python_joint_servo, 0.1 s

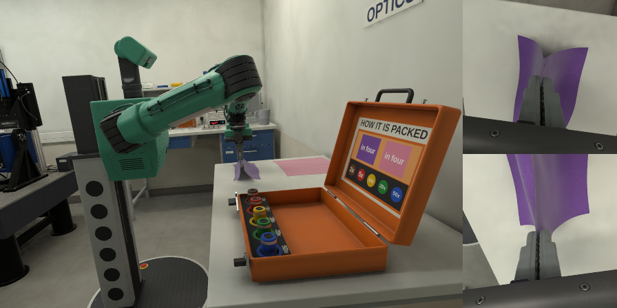R joints 111 24 -106 116 -77 75 5, 460 -31 99, 1 1 -100, 99 -11 1, 2. L joints 107 46 -104 121 99 -83 -23, 484 180 98, 1 1 -100, 99 -11 1, 2. Torso joints 511. Base. Camera 333 -1072 360, 8 97 -23, 99 -10 -7
right.servo_j([1.933, 0.411, -1.851, 2.032, -1.344, 1.301, 0.091])
right.gripper.move(0.002)
left.servo_j([1.863, 0.802, -1.807, 2.110, 1.720, -1.450, -0.402])
left.gripper.move(0.002)
torso.move(0.511)
base.move(0.000, 0.000, 0.000)

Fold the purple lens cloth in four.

right.servo_j([1.992, 0.410, -1.797, 2.089, -1.270, 1.334, 0.147])
right.gripper.move(0.000)
left.servo_j([1.932, 0.837, -1.771, 2.186, 1.799, -1.497, -0.361])
left.gripper.move(0.000)
